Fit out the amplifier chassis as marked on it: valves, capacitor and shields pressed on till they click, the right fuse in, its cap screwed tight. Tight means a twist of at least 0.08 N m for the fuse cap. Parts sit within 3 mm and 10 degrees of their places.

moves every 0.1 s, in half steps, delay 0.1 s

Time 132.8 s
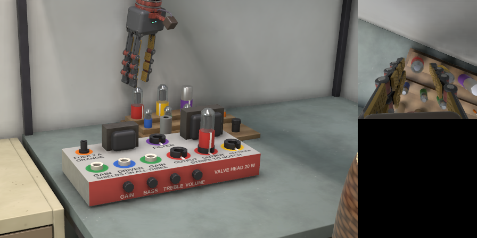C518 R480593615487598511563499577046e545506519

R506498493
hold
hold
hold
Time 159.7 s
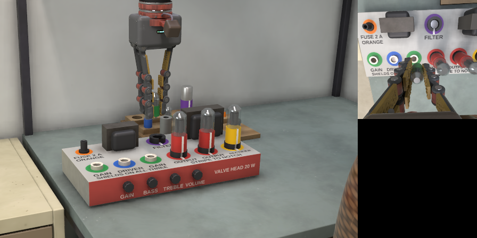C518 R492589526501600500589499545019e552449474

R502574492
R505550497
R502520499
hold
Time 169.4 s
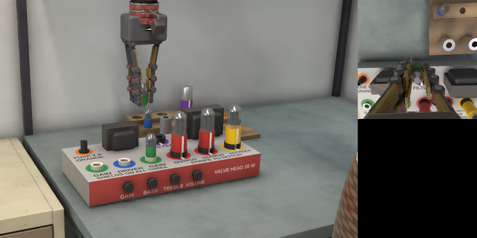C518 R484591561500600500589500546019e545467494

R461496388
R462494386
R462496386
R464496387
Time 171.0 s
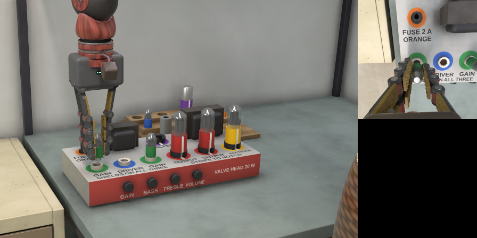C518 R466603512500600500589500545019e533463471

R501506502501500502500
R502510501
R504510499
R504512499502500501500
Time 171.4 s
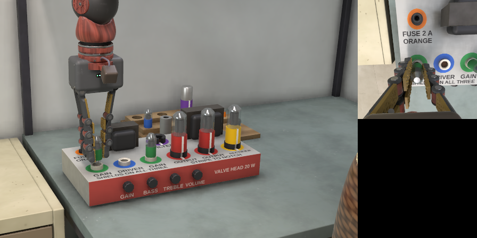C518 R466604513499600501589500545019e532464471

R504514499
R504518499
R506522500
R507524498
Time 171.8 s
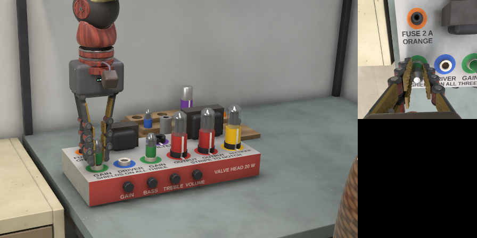C518 R466606512499600501589500545019e532465472

R507522498
hold
hold
R504512499
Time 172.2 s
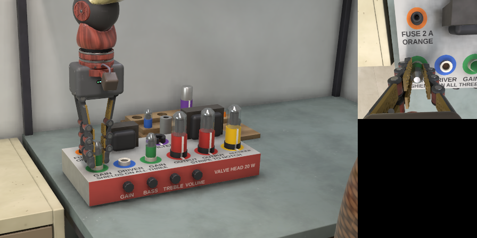C518 R466607512499600501589500545019e531466472

R502504501500500500512
R502502501
R502500501
hold
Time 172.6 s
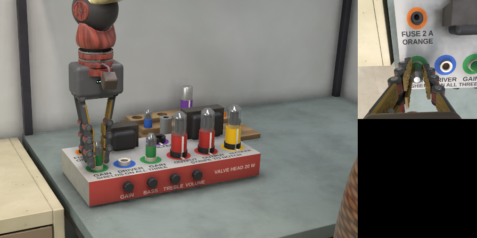C518 R466607513500600501589500545019e531466472

hold
hold
hold
hold
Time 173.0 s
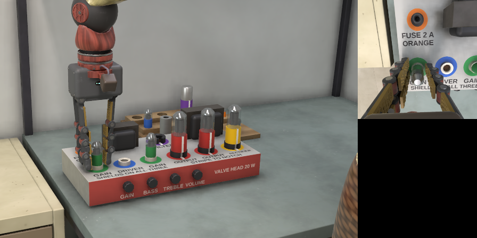C518 R465608513499600501589500545031e531466472

hold
hold
hold
R502472499
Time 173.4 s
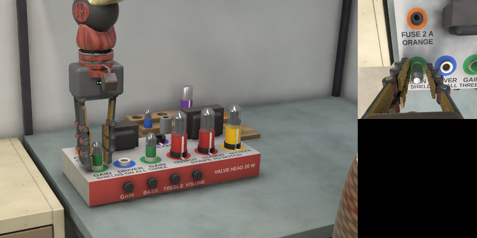C518 R466607513499600501589500545031e531466472

R502442499
R502408501
R505400503500500500503
R512422534
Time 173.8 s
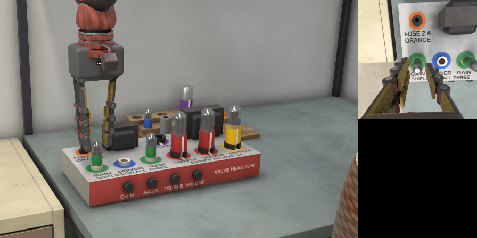C518 R466596513499600501589500545031e535460470

R519458569
R528494598
R527508609
R532514606
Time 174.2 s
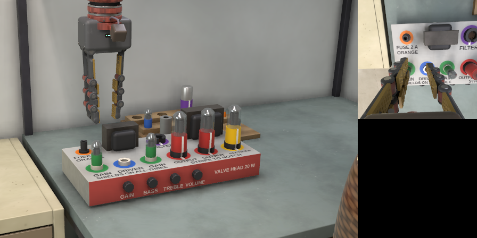C518 R469589527499600501589500545034e539458474

R530512605500500500500
R531510603
R530512605
R530514605
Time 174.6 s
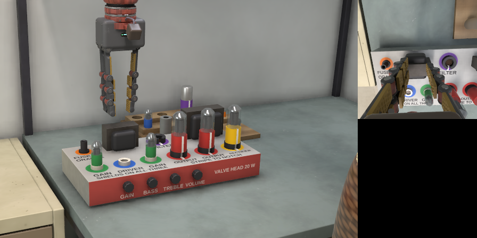C518 R475592548500600500589501545034e540465486

R529514607502498501500
R532514606
R530512605
R530514605
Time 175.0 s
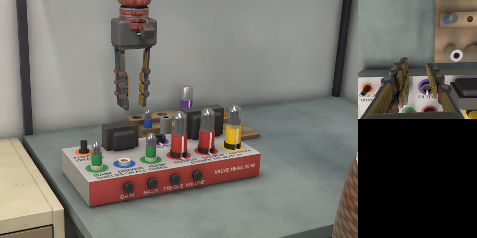C518 R481595570500600500589500546034e542475498

R528512605
R528512596500500500500
R525514585
R520518557
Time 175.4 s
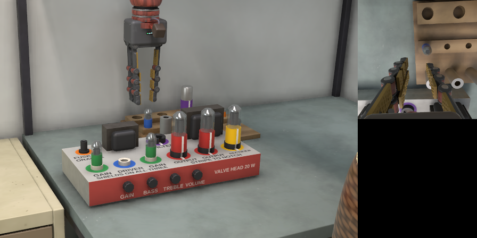C518 R486598590500600499589501546034e544489510

R513522530
R506512508
hold
R502494499
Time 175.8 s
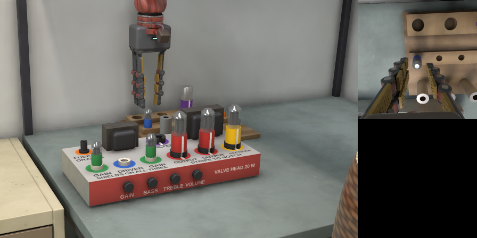C518 R488602597500600499589500546034e544498515

hold
hold
hold
R503512497
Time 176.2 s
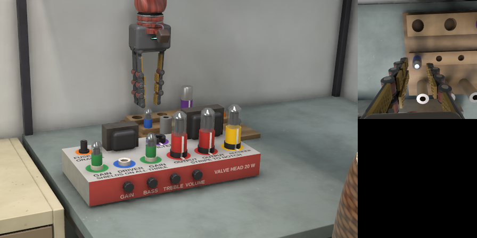C518 R488602597500600500589500546034e544498515

R503528497
R503548495
R502552499
R503546497
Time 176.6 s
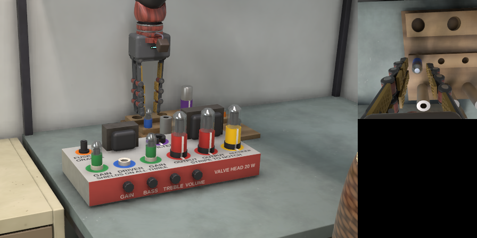C518 R487609597500600500589500546034e544501515

R505534497502500501476
R505518497
hold
R503498497500500500500
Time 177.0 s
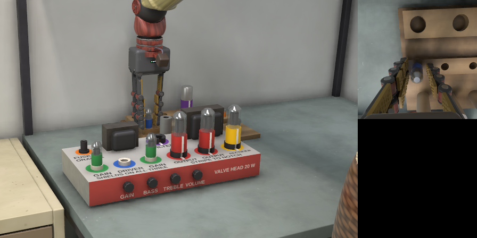C518 R488616597500600500589500546034e543506516

hold
hold
hold
hold
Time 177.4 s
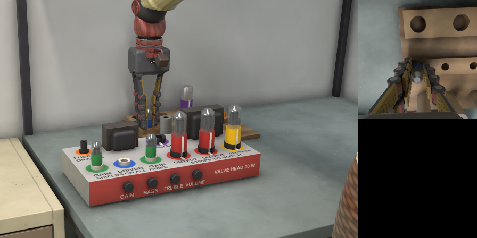C518 R487616597500600500589500546019e543506516

hold
hold
hold
hold
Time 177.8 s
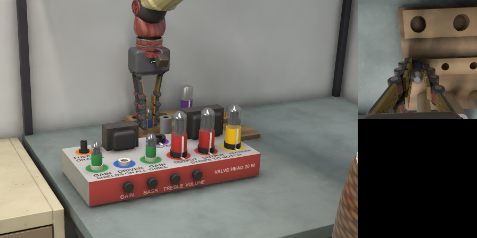C518 R487616597500600500589500546019e543506516

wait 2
R505492497
R505488497
R503480497
R503472497
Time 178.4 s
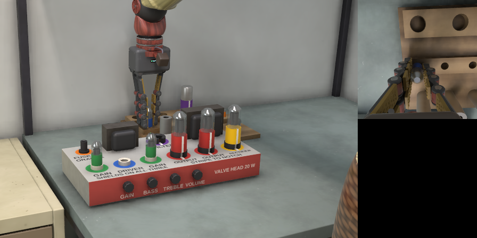C518 R488615597500600500589500546019e543505516

R501454496
R502438492
R500418475
R498408454
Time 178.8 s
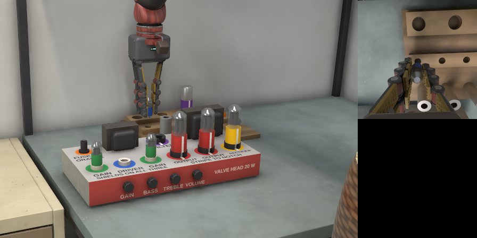C518 R487606596500600500589500546019e544500515

R494416428
R492438405
R491466392
R490482390
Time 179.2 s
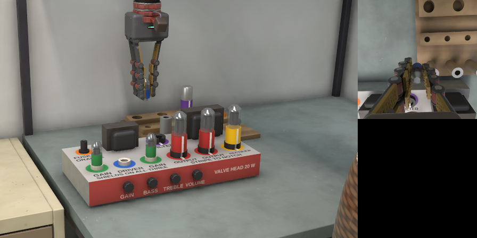C518 R486592581500600501589500546019e545481506

R490492388
R491494386
R491494386
R491494386500502500500
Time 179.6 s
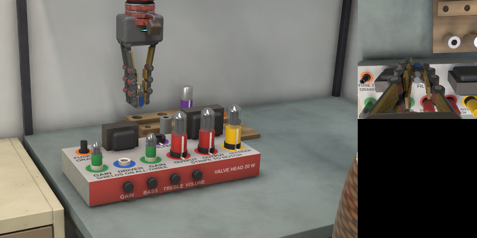C518 R483591558500600501589500546019e544468493

R490492388
R491494386
R490498388
R491508392
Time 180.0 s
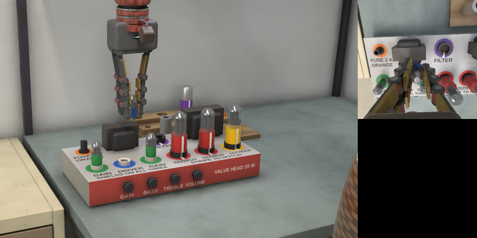C518 R481591536500600502589499545019e544459481

R493528411
R497550435
R499554465
R502542486
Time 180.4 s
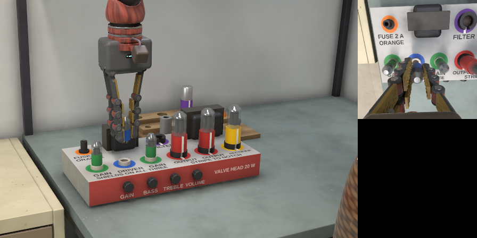C518 R479598519500600501589499545019e541457473

R503518497
hold
hold
hold
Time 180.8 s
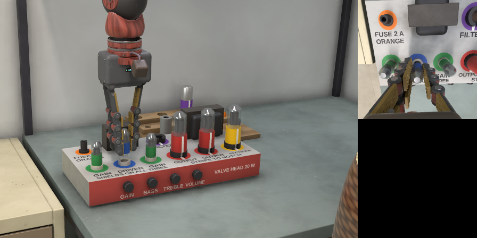C518 R479603519500600501589500545019e540460474

hold
R502498501
hold
hold
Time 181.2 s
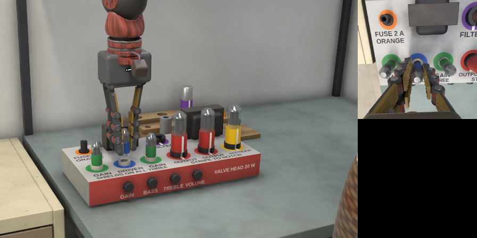C518 R479603518500600501589500545019e540460474

hold
hold
R502496501
hold
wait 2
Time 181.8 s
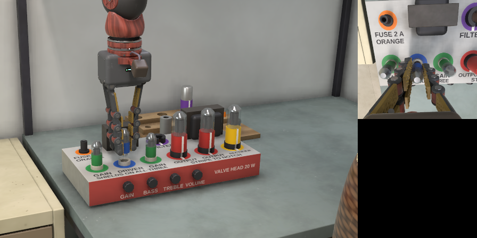C518 R478603519500600501589500545019e540460474

R504502499
R505508497
R505510497
R502510499
R502512501
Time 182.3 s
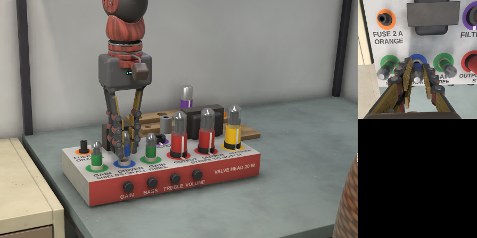C518 R479604519500600501589500545019e539461474

R502514499
R505518497
R507520498
R507522496
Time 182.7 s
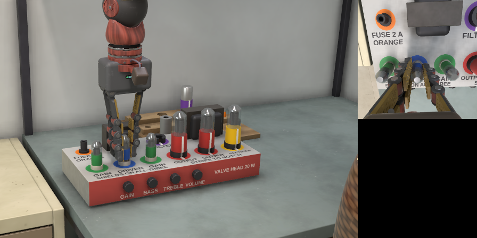C518 R479606519500600501589500545019e538462475

R507520496
hold
hold
R505512497
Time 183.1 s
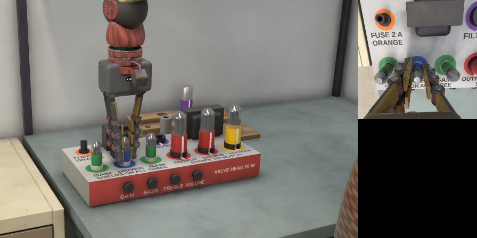C518 R479607519499600501589500545019e538463475

R504504499500500500512
R504500499
hold
hold
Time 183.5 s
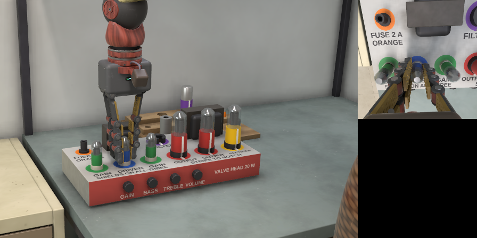C518 R479607519500600500589500545019e538463475

hold
R503492497
R503492497500500500500
hold
